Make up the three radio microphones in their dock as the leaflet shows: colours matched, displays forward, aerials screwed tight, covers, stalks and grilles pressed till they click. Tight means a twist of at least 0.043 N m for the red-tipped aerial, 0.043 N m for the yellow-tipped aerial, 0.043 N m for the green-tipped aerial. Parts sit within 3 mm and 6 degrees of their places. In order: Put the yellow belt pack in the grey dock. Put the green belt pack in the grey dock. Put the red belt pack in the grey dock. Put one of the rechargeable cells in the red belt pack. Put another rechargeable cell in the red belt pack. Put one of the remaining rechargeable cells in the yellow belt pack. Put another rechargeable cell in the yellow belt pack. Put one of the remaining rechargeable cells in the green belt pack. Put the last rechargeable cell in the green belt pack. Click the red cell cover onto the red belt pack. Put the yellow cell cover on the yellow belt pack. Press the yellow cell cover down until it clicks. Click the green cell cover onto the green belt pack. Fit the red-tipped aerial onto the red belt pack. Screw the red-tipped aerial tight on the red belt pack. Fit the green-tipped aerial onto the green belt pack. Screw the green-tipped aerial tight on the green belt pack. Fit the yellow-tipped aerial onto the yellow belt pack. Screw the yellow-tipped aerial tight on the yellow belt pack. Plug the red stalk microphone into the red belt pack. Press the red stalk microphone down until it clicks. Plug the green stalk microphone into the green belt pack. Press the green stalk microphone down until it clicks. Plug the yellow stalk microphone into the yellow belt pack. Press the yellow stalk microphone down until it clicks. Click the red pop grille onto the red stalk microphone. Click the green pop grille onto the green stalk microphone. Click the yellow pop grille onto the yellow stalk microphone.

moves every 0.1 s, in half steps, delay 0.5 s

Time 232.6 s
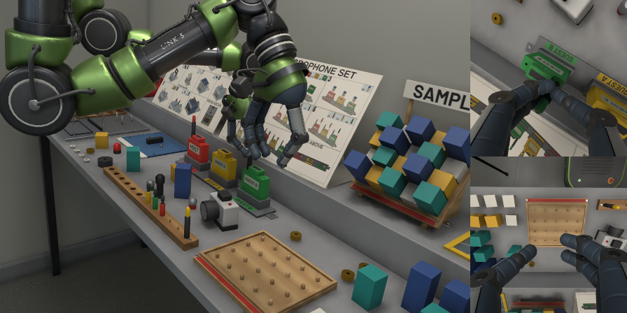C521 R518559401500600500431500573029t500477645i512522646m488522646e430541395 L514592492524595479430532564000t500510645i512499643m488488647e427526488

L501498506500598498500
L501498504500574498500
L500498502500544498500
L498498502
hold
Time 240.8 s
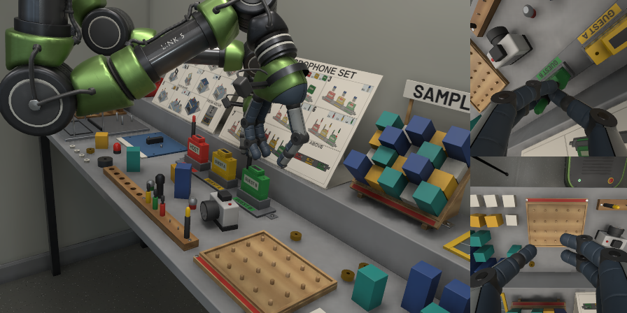C521 R518559401500600500431500573029t500477645i512522646m488522646e430541395 L514592494489595470531532590000t500508644i512502642m488488646e428525489

hold
hold
L496498499500498500500t500489495i500505498m500516493
L496498499500492500500t500496498i500502499m500505498
L496498499500482500500t500501500i500499500m500499500
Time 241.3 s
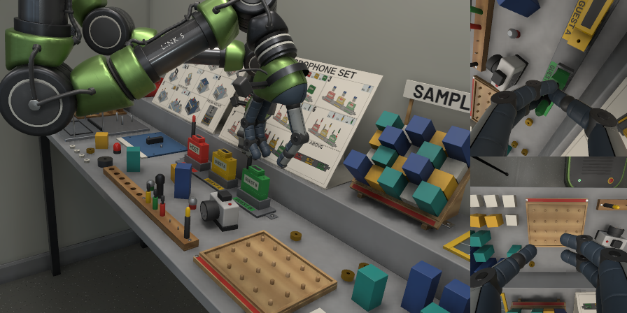C521 R518559401500600500431500573029t500477645i512522646m488522646e430541395 L514592494482595474554531578000t500508643i512502642m488488646e429525489

L494498499500468500500t500502500i500498500m500498500
L494498497500448500500t500503500i500497500m500497500
L492498497500428500500t500504500i500496500m500496500
L493498495500412500500t500508501i500487502m500495500
L493498495500406500500t500509501i500486503m500497500
L494498497500418500500i500488503m500499500
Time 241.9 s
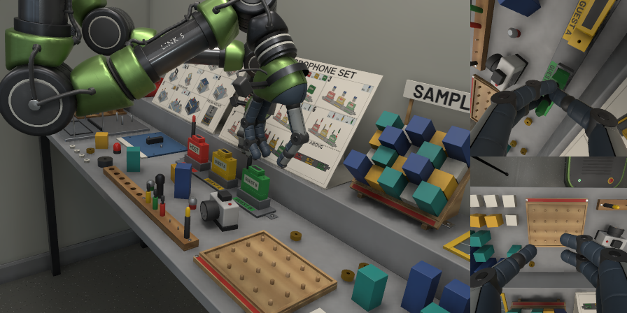C521 R518559401500600500431500573029t500477645i512522646m488522646e430541395 L514592494484595473549531581000t500510644i512500643m488487647e428525489

L494498497500436500500t500502501i500493502
L496498499500462500500i500496501
hold
Lt500499500
hold
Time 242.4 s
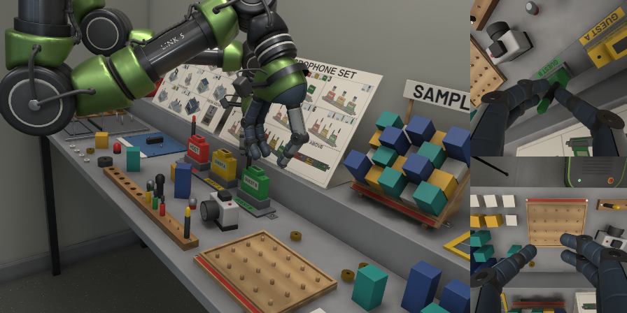C521 R518559401500600500431500573029t500477645i512522646m488522646e430541395 L514592493498595469506531595015t500518645i512490644m488482647e427525489

hold
Lt500496500i500503500m500504500
Lt500495500i500504500m500505500
Lt500495500m500505500
Lt500495500i500504500m500505500
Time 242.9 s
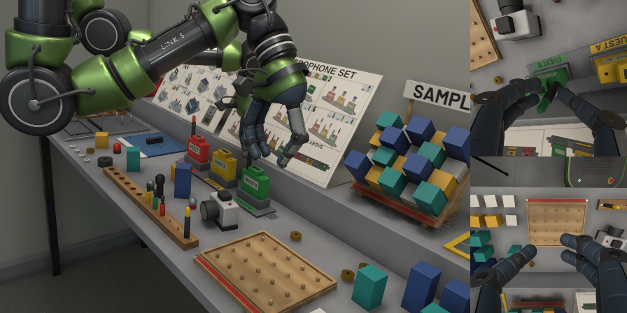C521 R518559401500600500431500573029t500477645i512522646m488522646e430541395 L514592493507595470479531593020t500519645i512483646m488482647e427526488

L498498500498502500500t500495500i500504500m500505500
Lt500495500i500504500m500505500
L498498500500502500500t500500499i500504501m500500499
L498498500500504500500t500501499i500504500m500500499
L498500500500510500500i500505500
L498498502500520500500t500495499i500503499m500504499
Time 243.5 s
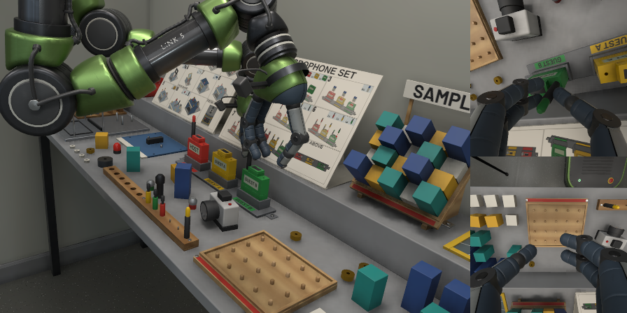C521 R518559401500600500431500573029t500477645i512522646m488522646e430541395 L514592493507595469479531593009t500513646i512487646m488487647e427526488

L499498504500538500500t500487495i500508496m500510496
L499498504500558500500t500483493i500510495m500513495
L501498504500574498500t500486493m500514494
L501498504500584498500m500515494
L501498504500578498500t500488494m500516494
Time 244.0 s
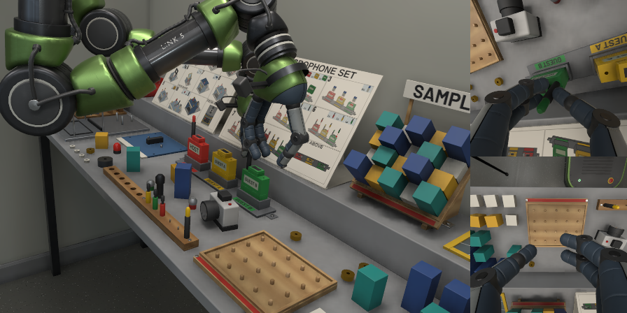C521 R518559401500600500431500573029t500477645i512522646m488522646e430541395 L514592493506595469483532593006t500514645i512493647m488487647e427525489

L499498504500568498500t500487494i500505498m500517493
L500498502500554498500t500485493i500506497m500519492
L500498502500542498500t500484492i500507496m500519491
L500498500500526498500t500483492i500507496m500520491
L498498500
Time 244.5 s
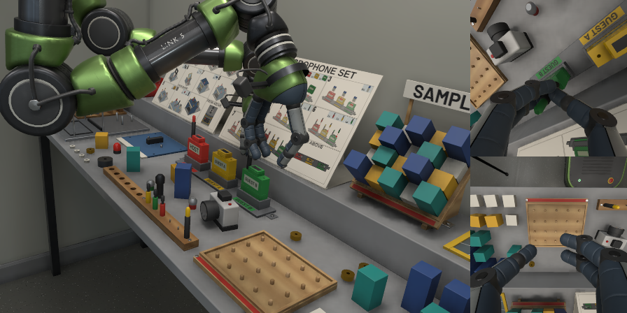C521 R518559401500600500431500573029t500477645i512522646m488522646e430541395 L514592493491595469525532591000t500509644i512500643m488488647e428525489

Li500507496m500521490
hold
hold
L498498500500496500500t500492496i500504498m500511495
L496498499500492500500t500499500i500500501m500501500
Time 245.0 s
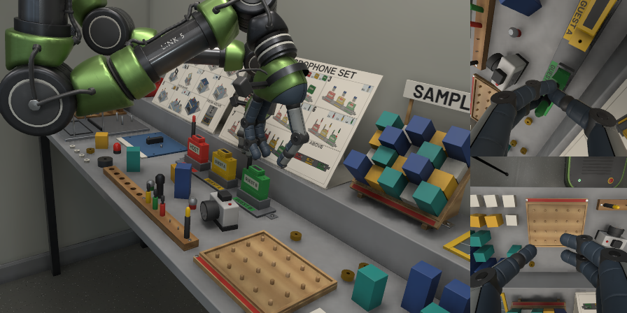C521 R518559401500600500431500573029t500477645i512522646m488522646e430541395 L514592494482595474554532578000t500507644i512501643m488488647e429525489

L496498499500482500500t500502500i500498500m500499500
L494498499498470500500t500503500i500497500m500497500
L494500499498448500500t500504500i500496500m500497500
L492500497500426500500t500508500i500488501m500494499
L492500497500412502500t500510501i500487502m500496499
L493498495500408502500t500509501i500488502m500498499
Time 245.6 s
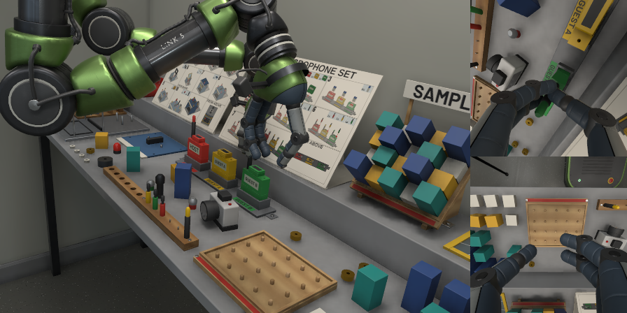C521 R518559401500600500431500573029t500477645i512522646m488522646e430541395 L514592494483595474552531579000t500508644i512500644m488487647e428525489

L494498497500418502500t500503501i500493502
L494498499500436500500i500496502
L496498499500460500500
hold
Li500499500
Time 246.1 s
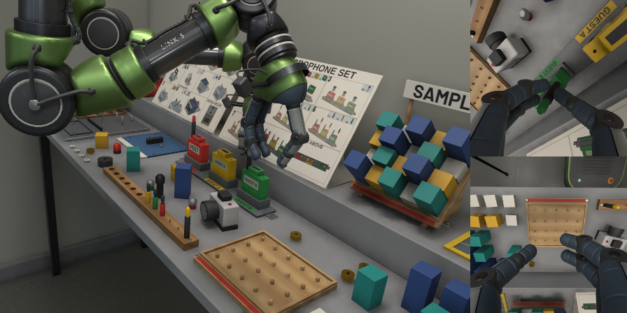C521 R518559401500600500431500573029t500477645i512522646m488522646e430541395 L514592493496595468513532594016t500518644i512488644m488482646e427525489

hold
hold
Lt500496500i500504500m500503500
Li500505500m500504500
Lt500496500i500505500
